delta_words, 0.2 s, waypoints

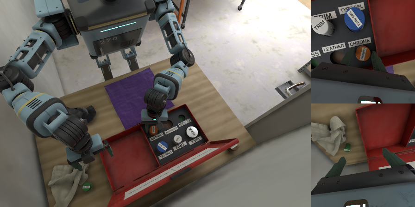R -195 692 101, 13 96 -24, 90 -1 45, 110. L 28 794 259, 1 95 -30, -100 0 -2, 51. Base. Camera 1690, 4 89 45, 100 -5 0

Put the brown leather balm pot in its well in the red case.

R right 0 L right 1 up 21 away 5
